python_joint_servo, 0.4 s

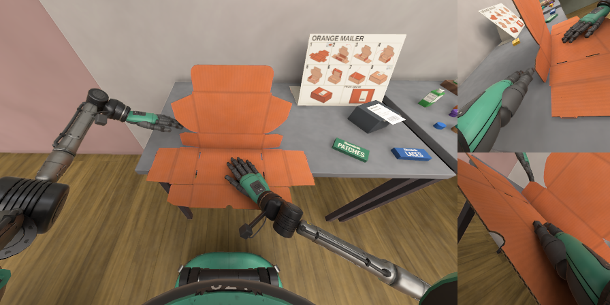R joints 8 46 -51 126 -18 -40 53, 392 -48 728, 35 17 -92, 81 44 39, 31, tips 56 104 74, 27 145 95, 4 155 100, -18 146 96, -40 123 85. L joints 53 35 -21 56 85 -90 -65, 567 278 801, -16 -20 -97, -39 91 -13, 29, tips 56 -104 74, 27 -143 97, 4 -153 102, -17 -145 98, -40 -122 85. Torso joints 213. Base. Head 0 43. Camera 149 0 1255, 61 0 -79, 0 -100 0
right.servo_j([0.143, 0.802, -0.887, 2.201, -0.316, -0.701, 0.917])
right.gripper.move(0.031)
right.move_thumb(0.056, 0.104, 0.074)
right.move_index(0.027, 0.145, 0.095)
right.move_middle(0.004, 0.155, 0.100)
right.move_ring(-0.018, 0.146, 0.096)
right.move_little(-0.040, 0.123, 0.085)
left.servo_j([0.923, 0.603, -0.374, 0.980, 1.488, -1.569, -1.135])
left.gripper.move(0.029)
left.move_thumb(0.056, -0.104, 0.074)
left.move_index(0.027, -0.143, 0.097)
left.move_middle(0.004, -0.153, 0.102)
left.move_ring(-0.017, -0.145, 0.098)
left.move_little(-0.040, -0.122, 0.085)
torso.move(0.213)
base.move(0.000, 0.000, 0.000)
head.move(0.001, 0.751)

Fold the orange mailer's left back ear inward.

right.servo_j([0.186, 0.799, -0.915, 2.177, -0.223, -0.752, 0.876])
right.gripper.move(0.016)
right.move_thumb(0.057, 0.103, 0.075)
right.move_index(0.026, 0.137, 0.104)
right.move_middle(0.003, 0.138, 0.116)
right.move_ring(-0.017, 0.140, 0.103)
right.move_little(-0.040, 0.122, 0.086)
left.servo_j([0.709, 0.636, -0.318, 1.193, 1.524, -1.335, -1.254])
left.move_thumb(0.055, -0.104, 0.074)
left.move_middle(0.005, -0.153, 0.102)
left.move_ring(-0.018, -0.145, 0.097)
